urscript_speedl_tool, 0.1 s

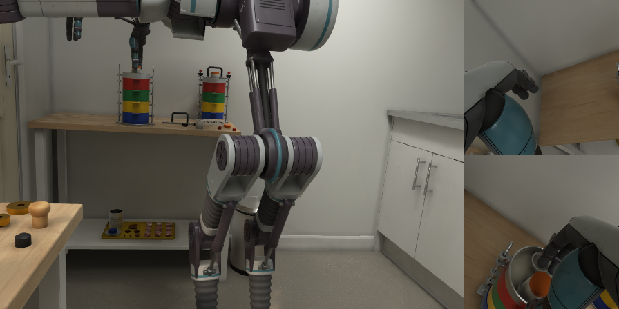R -425 -23 1705, -2 100 1, -21 -1 98, 53, tips 21 21 154, 29 95 155, 6 94 155. L -626 -112 1551, 0 100 0, 47 0 -88, 119, tips 21 23 147, 30 -140 148, 6 -140 149. Base. Camera 1023, 1 20 98, 100 -7 0

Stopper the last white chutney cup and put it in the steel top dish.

speedl(in_tool([-0.085, 0.012, -0.107, 0.00, -0.09, -0.17]), a=5) # right
rq_move(142) # right
set_thumb([0.000, 0.000, 0.000]) # right
set_index([0.000, 0.000, 0.000]) # right
set_middle([0.000, 0.000, 0.000]) # right
speedl(in_tool([0.000, 0.000, 0.000, 0.00, 0.00, 0.00]), a=5) # left
rq_move(0) # left
set_thumb([0.000, 0.000, 0.000]) # left
set_index([0.000, 0.000, 0.000]) # left
set_middle([0.000, 0.000, 0.000]) # left
set_base([0.000, 0.000, 0.00])
